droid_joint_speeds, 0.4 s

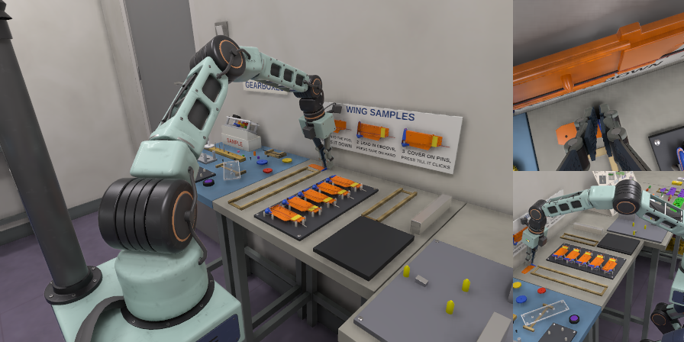R joints -36 55 -33 63 26 50 9, 721 203 17, 33 -2 -94, -6 -100 0, 7. Torso joints 209. Base. Camera -116 -423 423, 59 71 -38, 75 -66 -7

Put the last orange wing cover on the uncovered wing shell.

[-0.02, -0.06, -0.01, 0.02, -0.02, 0.04, 0.01, 0.94, 0.000, 0.000, 0.000, 0.000]
